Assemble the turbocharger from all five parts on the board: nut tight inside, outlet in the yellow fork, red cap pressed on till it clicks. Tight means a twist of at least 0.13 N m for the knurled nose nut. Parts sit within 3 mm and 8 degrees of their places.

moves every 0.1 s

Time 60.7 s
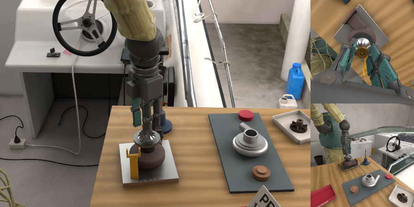C533 R495657472500600500567500426033e460506406

R500500501500446500500e516526460
R500499500500453500500
R500500500500463500500
R499500501500477500500e506512486
R499500501499490500500
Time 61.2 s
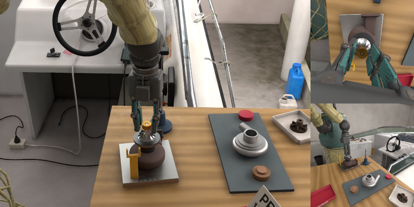C533 R495657472500600501599500485033e466516390

hold
R500500500500500500500
hold
R499500500500500500487
hold
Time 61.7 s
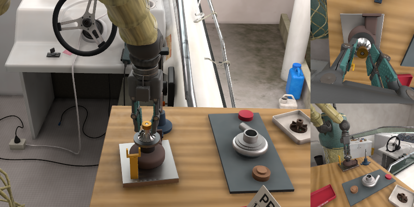C533 R495658472500600500599500485025e466516390

R500499501
hold
R500499501500506500500
R500499501500516500497
R500499501500529500500
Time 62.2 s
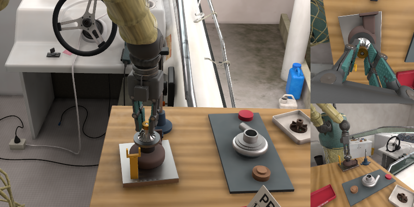C533 R495658472500600500595500469022e466515393

R500499501500541500500e490482524
R500499501501549500500
R500499501501551500500
R500499501500551500500e485478539
R500499501500552500500
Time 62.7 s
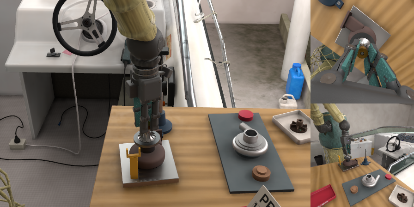C533 R495658472500600501533501406022e459504409

R500499501500551500500e484482540
R500499501500551500500
R500499501500551500500e484487540
R500499501499551500500
R500499500499545499500e487492534
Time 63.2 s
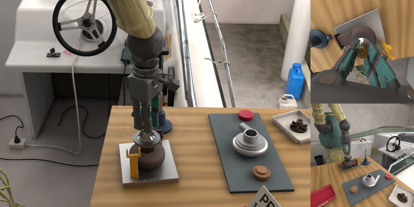C533 R495658472500600500443500418022e451496431

R500499500500535499500
R500499500500522500500
R500499500500509500500
hold
hold
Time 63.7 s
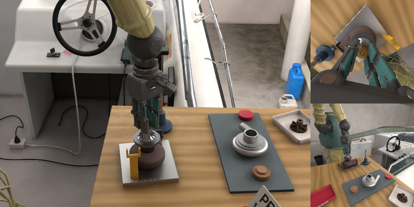C533 R495658473500600501422500437022e449495437

R500499500500510500500
R500499500500521500500
R500500500500533500500
R500500500500541500500
R500500500499537499500
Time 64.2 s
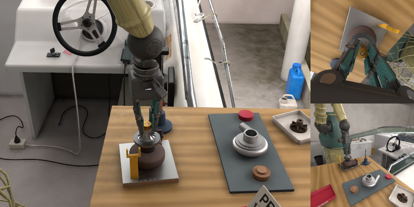C533 R495658473500600501401500485022e445494446

R500500500499527499500
R500499500500515500500
hold
hold
R500499500499509500500e497500505
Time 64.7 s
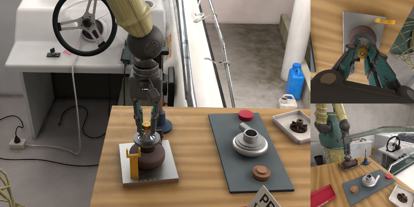C533 R495658473500600501400500505022e443493452

R500499500499519500500
R500499500500521500500
R500499500500519500500
R499499500500515500500
R499499500500512499500
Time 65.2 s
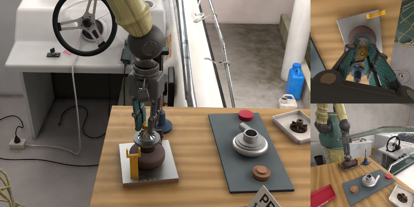C533 R495658472500600501407500537022e441494457

hold
hold
R500500501500501501537
hold
R500500501500501500500
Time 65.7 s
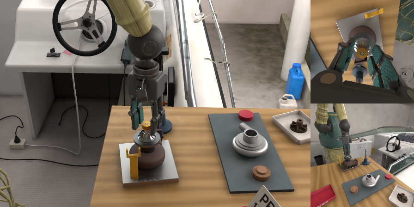C533 R495658473500600501409500541053e441494459

R499500500
R499498500
R500493500
R501488500
R505486501
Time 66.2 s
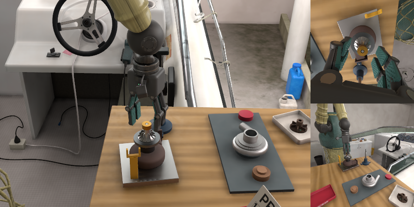C533 R495654473500600501409500541059e438492458

R511487502500499500500
R525493505499495500500
R539498508499491500500e521511497
R547504510500489500500e531516494
R551507510500488500500e535520495
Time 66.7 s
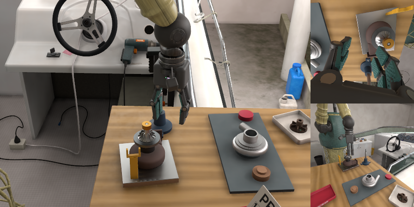C533 R513653476500600500404500529059e445496457

R551509510500487500500e536523497
R551511511500486500500e535525497
R550512511500486499500e535527497
R550513511500486499500
R550514511500486499500
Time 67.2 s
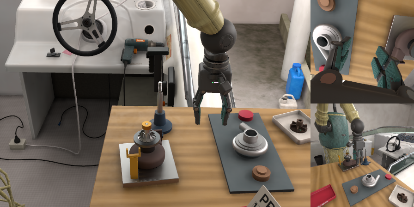C533 R541659482499600500400499503059e464510455

R549515511500487499500
R549516510500487499500
R546516509501487499500e531535494
R539516508501490499500e526532495
R530514507500494499500e520527499
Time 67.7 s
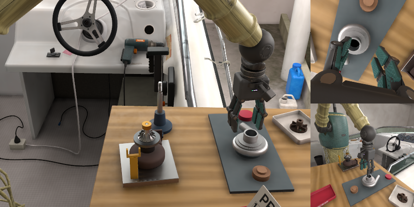C533 R564667486499600500402499482059e481528454

R519510506500497499500e513518501
R510507504
R503504501
R501501500
hold
hold
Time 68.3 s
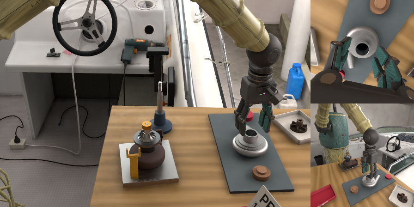C533 R569670487500600500402500480059e485534454

R500504500
R500509500
R500514500
R500516501
R499513501
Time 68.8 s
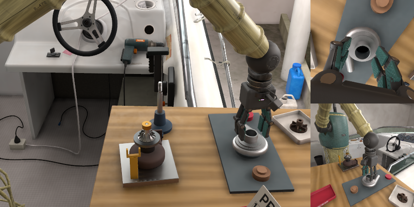C533 R570676487500600500402500480059e487537455

R499508500
R499504500
hold
hold
hold
R500499500500500500471
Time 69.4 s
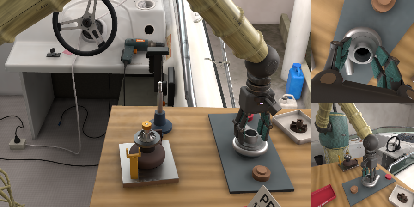C533 R569678487500600500402500480059e487538456

hold
hold
hold
hold
hold
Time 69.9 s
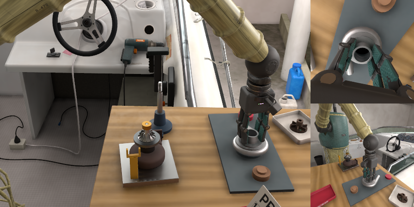C533 R570678487500600500402500480039e487538456

R499496500
R499490500
R496478500500495500500
R490467498500488500500
R483461497500479500500
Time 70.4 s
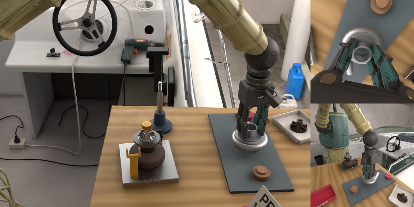C533 R568671487500600500404500472039e484533453

R477466495500471500500e486472471
R474473494500466500500
R472477494500464501500
R470479494500464501500
R468480494500464500500e488482465
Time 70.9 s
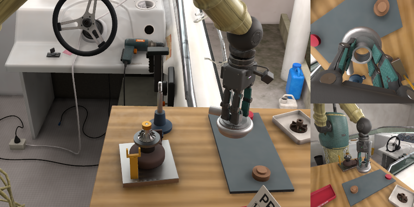C533 R554657484500600500439500421039e476519437

R468481494500465500500e488485464
R468482494500464501500
R467484493500464501500
R467485493500464501500
R466486494500465501500e490493465
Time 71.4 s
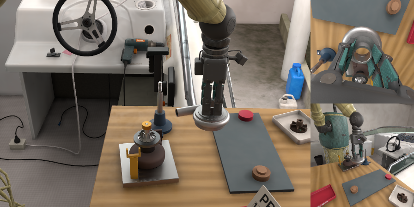C533 R536648480500600500502500400039e469511419

R466487493499465501500e490495464
R467488493500465500500e490497464
R466489493500464501500e490499464
R466489494500465501500e491501465
R465490494500465501500e491503466
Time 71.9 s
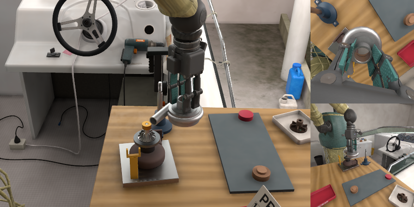C533 R518642477500600500564500423039e463509400

R465492493500465501500e492504466
R465493493500465500500e492506467
R465496493500468500500e493506471
R466499494500475501500e494505478
R474502495500484501500e496503487
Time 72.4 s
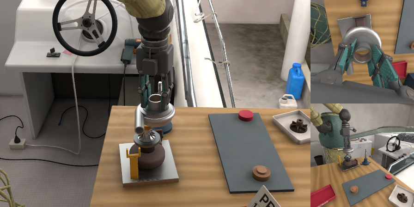C533 R499640473501600500596499473039e459511384

R484505498500493501500e499503495
R493505499500498501500e501502500
R497502500e501501501
Re501501500
hold
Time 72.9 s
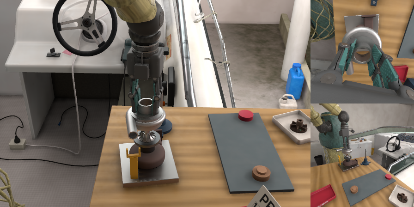C533 R494642472500600500598500480039e458512383

hold
R500505501
R500511502501500500500
R500516501
R500518500e509506507
